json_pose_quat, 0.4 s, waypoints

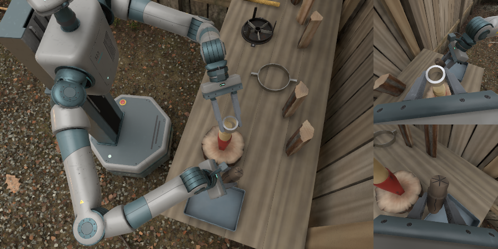R 663 -392 140, 50 27 -82, 42 -91 -5, 49. L 638 -253 324, 31 -69 -65, -91 -41 0, 53. Base. Camera 581 -627 1186, -10 39 -92, 99 12 -6
{"right": {"position": [0.663, -0.392, 0.140], "rotation": [0.086, -0.933, -0.199, -0.286], "gripper": 0.049}, "left": {"position": [0.638, -0.253, 0.324], "rotation": [0.224, 0.763, -0.494, 0.351], "gripper": 0.053}, "base": [0.000, 0.000, 0.000]}

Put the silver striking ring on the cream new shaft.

{"right": {"position": [0.640, -0.426, 0.122], "rotation": [0.047, -0.978, -0.167, -0.118], "gripper": 0.039}, "left": {"position": [0.630, -0.237, 0.306], "rotation": [0.225, 0.763, -0.496, 0.348], "gripper": 0.043}}
